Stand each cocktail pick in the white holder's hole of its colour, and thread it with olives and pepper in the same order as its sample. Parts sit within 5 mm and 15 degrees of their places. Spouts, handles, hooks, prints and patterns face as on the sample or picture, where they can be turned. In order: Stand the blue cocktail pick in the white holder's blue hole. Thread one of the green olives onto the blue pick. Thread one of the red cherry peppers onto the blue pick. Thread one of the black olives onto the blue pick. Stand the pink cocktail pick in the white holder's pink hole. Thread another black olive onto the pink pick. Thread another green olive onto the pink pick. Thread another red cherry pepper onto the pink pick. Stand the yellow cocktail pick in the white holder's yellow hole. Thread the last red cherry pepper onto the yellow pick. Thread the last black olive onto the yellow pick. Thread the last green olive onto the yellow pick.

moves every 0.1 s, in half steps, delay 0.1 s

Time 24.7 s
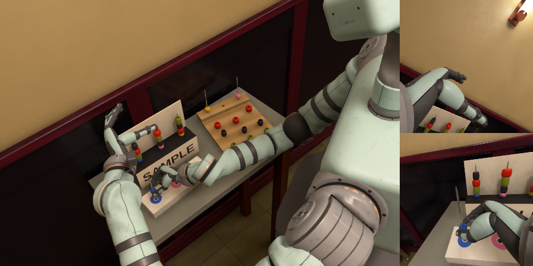C547 R435725402431563465455500589006t513525604i513551605m505538554e543696427 L443642394554504584582519447081t513510603i518411604m503411605e471676287

R502508501
R504504501
R504504499
hold
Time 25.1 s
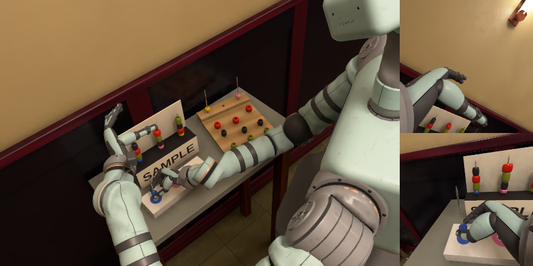C547 R435727402431563465455500589006t513525604i513551605m505538554e544697427 L443642394554504584582519447081t513510603i518411604m503411605e471676287

hold
R502496501
hold
hold
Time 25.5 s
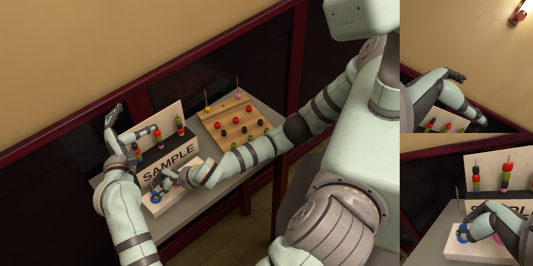C547 R435727402431563465455500589006t513525604i513551605m505538554e544697427 L443642394554504584582519447081t513510603i518411604m503411605e471676287

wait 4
R504504501e495496505
R504512501e492494508
R502516501e493494504
R502514501e496498499
